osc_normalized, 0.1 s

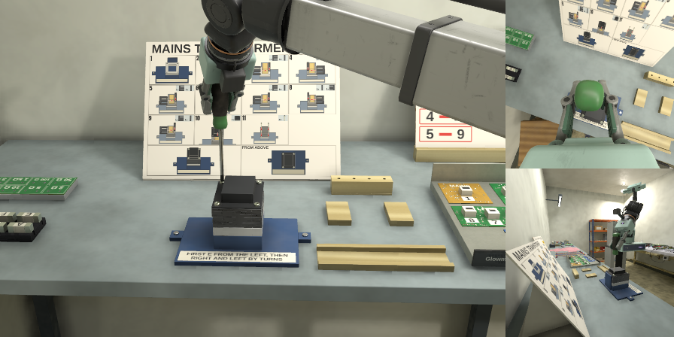R 675 -572 235, 21 -59 -78, -94 -35 1, 28. Base. Camera 566 285 505, 6 -91 -41, -100 -6 -2

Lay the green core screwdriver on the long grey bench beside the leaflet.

[0.000, -0.013, -0.006, 0.020, 0.008, -0.077, 0.46, 0.000, 0.000, 0.000]
